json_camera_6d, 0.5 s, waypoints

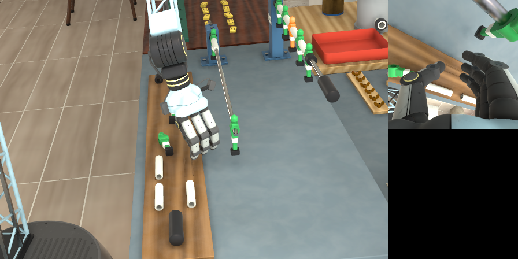R 8 39 1628, 26 87 43, 48 27 -84, 37, tips 0 -31 175, 30 28 178, 0 29 178, -30 29 178. Camera 873, -8 -88 -48
{"arm": {"position": [0.008, 0.039, 1.628], "rotation": [0.840, -0.422, 0.341, 0.476, 0.269, -0.838], "gripper": 0.037, "thumb": [0.000, -0.031, 0.175], "index": [0.030, 0.028, 0.178], "middle": [0.000, 0.029, 0.178], "ring": [-0.030, 0.029, 0.178]}}

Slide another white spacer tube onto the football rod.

{"arm": {"position": [-0.062, 0.043, 1.613], "rotation": [0.339, -0.487, 0.805, 0.929, 0.038, -0.368], "gripper": 0.037, "thumb": [0.000, -0.031, 0.175], "index": [0.030, 0.029, 0.178], "middle": [0.000, 0.030, 0.178], "ring": [-0.030, 0.029, 0.178]}}
